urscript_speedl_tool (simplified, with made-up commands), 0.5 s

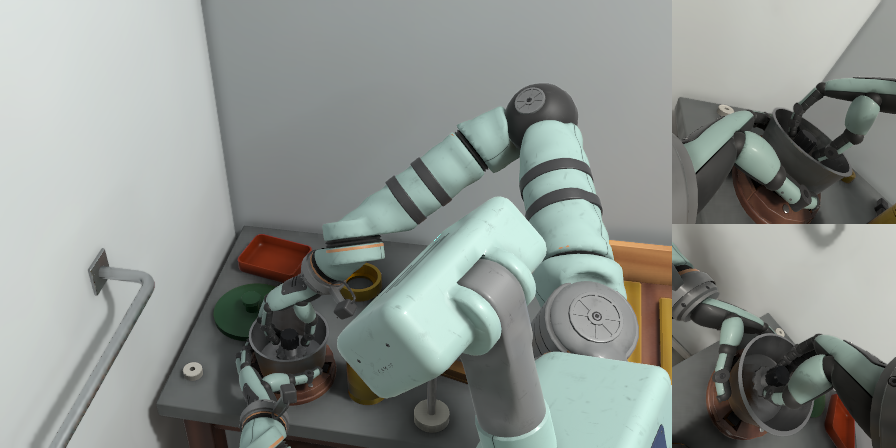R -118 1001 1014, 0 100 0, -99 0 17, 29, tips 15 19 104, 17 61 106, 4 59 105. L -125 1026 1000, 56 17 81, 82 0 -57, 81, tips 13 13 101, 18 -98 99, 3 -96 102. Base. Camera 1072, -3 62 79, 100 5 0

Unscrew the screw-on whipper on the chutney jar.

right: speedl(in_tool([0.001, -0.001, 0.002, 0.02, 0.00, 0.41]), a=5)
right: rq_move(161)
right: set_thumb([-0.002, -0.001, 0.000])
right: set_index([0.002, 0.000, 0.000])
right: set_middle([0.000, 0.003, 0.002])
left: speedl(in_tool([0.000, 0.000, 0.000, 0.00, 0.00, 0.00]), a=5)
left: rq_move(0)
left: set_thumb([0.000, 0.000, 0.000])
left: set_index([0.000, 0.000, 0.000])
left: set_middle([0.000, 0.000, 0.000])
set_base([0.000, 0.000, 0.000])
